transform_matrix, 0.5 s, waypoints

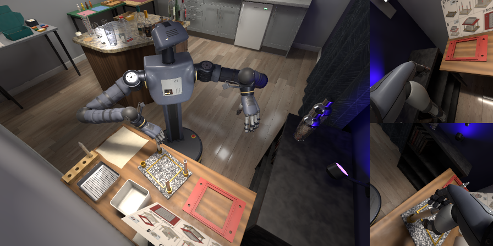R 379 -138 166, 0 -1 -100, 39 92 -1, 36, tips 15 21 124, 21 72 126, 4 72 126, -13 72 121, -27 74 110. L 478 305 315, 0 0 -100, -100 0 0, 96, tips 15 12 123, 21 -106 124, 4 -106 125, -12 -107 122, -28 -104 102. Base. Camera 972 -70 950, -65 11 -75, 19 98 -2
right matrix: -0.920 0.393 -0.001 0.379 0.393 0.920 -0.006 -0.138 -0.001 -0.006 -1.000 0.166; gripper: 0.036; thumb: 0.015 0.021 0.124; index: 0.021 0.072 0.126; middle: 0.004 0.072 0.126; ring: -0.013 0.072 0.121; little: -0.027 0.074 0.110
left matrix: 0.001 -1.000 0.000 0.478 -1.000 -0.001 0.000 0.305 0.000 0.000 -1.000 0.315; gripper: 0.096; thumb: 0.015 0.012 0.123; index: 0.021 -0.106 0.124; middle: 0.004 -0.106 0.125; ring: -0.012 -0.107 0.122; little: -0.028 -0.104 0.102
base: 0.000 0.000 0.000

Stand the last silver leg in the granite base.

right matrix: -0.920 0.393 -0.001 0.379 0.393 0.920 -0.006 -0.138 -0.001 -0.006 -1.000 0.196; middle: 0.004 0.072 0.125; little: -0.027 0.075 0.110
left matrix: 0.001 -1.000 0.000 0.478 -1.000 -0.001 0.000 0.306 0.000 0.000 -1.000 0.315
base: 0.000 0.000 0.001
